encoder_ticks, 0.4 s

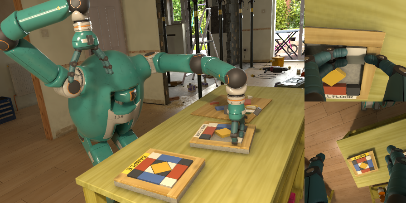R joints 27 135 40 107 141 -101 -42, 357 -257 326, 0 0 -100, 0 100 0, 126, tips 0 -75 146, 12 74 147, -12 74 147. L joints 120 33 -83 39 -83 86 -35, 692 116 28, 1 0 -100, 40 -92 0, 31, tips 0 26 130, 12 -22 130, -12 -22 130. Torso joints 330. Base. Camera 1192 -651 468, -76 59 -28, 64 76 -10
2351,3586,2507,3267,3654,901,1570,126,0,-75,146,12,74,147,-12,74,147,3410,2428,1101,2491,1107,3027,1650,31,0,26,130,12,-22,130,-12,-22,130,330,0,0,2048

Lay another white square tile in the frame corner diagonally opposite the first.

2352,3586,2507,3267,3654,901,1570,126,0,-75,146,12,74,147,-12,74,147,3414,2426,1102,2484,1108,3032,1646,37,0,29,129,12,-26,130,-12,-25,130,330,0,0,2048
